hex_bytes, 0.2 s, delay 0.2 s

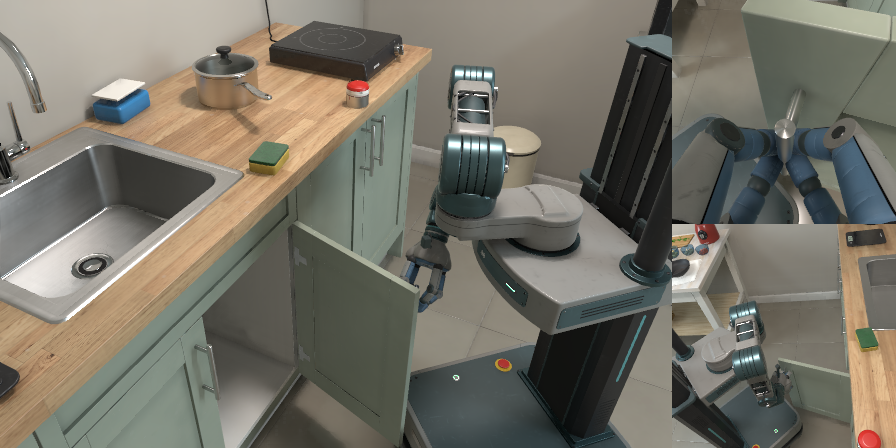R 191 972 1026, -31 68 -67, -44 52 73, 9, tips 0 -12 156, 13 0 156, 0 16 156, -14 0 156. Camera 1600, 0 58 81, 100 0 0

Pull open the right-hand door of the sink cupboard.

800800800800800800E6580079782389180083D80089783D76A80083D
